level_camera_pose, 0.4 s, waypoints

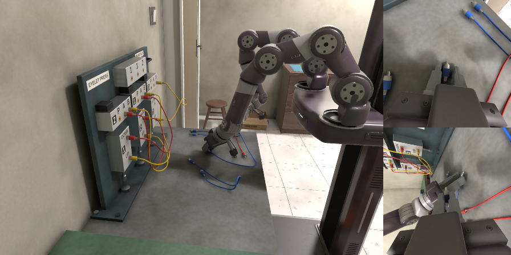R 162 484 1072, -73 38 -57, 8 87 49, 12. L 73 574 1017, -36 76 54, 83 0 55, 26. Base. Camera 592, 0 42 91, 100 0 0
R540621518427538443508587549012 L518644504464576554583500555026 B500500500

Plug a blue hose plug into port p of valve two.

R540621518427538443508587549000 L518645504464577553583501555028
